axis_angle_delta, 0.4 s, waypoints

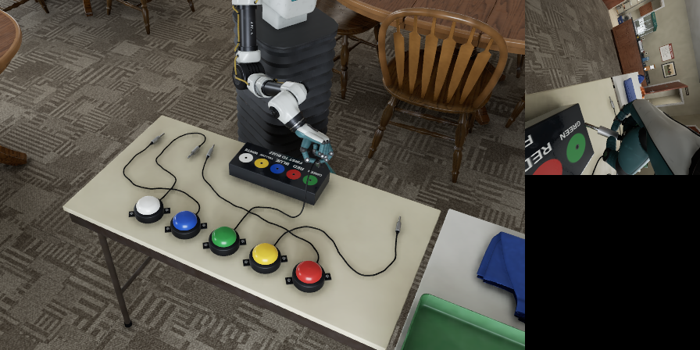R 568 -263 124, 47 -23 -85, 58 81 10, 3, tips 18 34 106, 19 59 107, 6 45 63, -10 43 56, -22 42 51. Base. Camera 1593 -1108 1315, -62 38 -68, 53 85 0

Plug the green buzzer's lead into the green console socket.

position: 0.4 -2.3 1.4; rotation: -0.68 -0.73 0.12 14.2; gripper: 0.0; thumb: 0.0 0.3 -0.2; index: 0.1 -0.4 -0.2; middle: 0.0 0.0 0.0; ring: 0.0 0.0 0.0; little: 0.0 0.0 0.0
base: 0.1 0.0 0.0
